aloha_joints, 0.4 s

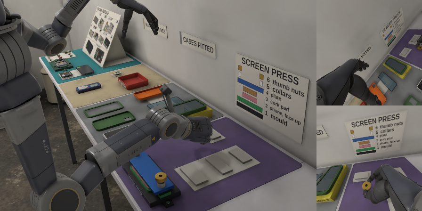R joints 50 18 -65 88 29 -41 43, 565 -92 65, 22 67 -71, 95 -32 0, 12, tips 15 27 124, 15 64 125, 7 45 62, -10 43 56, -22 42 51. L joints 45 67 -45 92 56 -95 6, 555 251 312, 0 -1 -100, -95 31 0, 96, tips 15 12 123, 21 -106 124, 4 -106 125, -13 -107 122, -28 -104 102. Torso joints 665. Base. Camera 107 -877 610, 36 82 -44, 89 -44 -9
[0.787, 1.168, -0.780, 1.608, 0.979, -1.655, 0.101, 1.00, 0.015, 0.012, 0.123, 0.021, -0.106, 0.124, 0.004, -0.106, 0.125, -0.013, -0.107, 0.122, -0.028, -0.104, 0.102, 0.879, 0.309, -1.127, 1.532, 0.502, -0.709, 0.755, 0.13, 0.015, 0.027, 0.124, 0.015, 0.064, 0.125, 0.007, 0.045, 0.062, -0.010, 0.043, 0.056, -0.022, 0.042, 0.051, 0.665, 0.000, 0.000, 0.000]

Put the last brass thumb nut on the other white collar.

[0.787, 1.168, -0.780, 1.607, 0.979, -1.655, 0.101, 1.00, 0.015, 0.012, 0.123, 0.021, -0.106, 0.124, 0.004, -0.106, 0.125, -0.013, -0.107, 0.122, -0.028, -0.104, 0.102, 1.133, 0.294, -1.251, 1.608, 0.906, -0.921, 0.246, 0.00, 0.017, 0.045, 0.119, 0.018, 0.047, 0.120, 0.007, 0.045, 0.063, -0.010, 0.042, 0.056, -0.021, 0.041, 0.051, 0.665, 0.000, 0.000, 0.000]
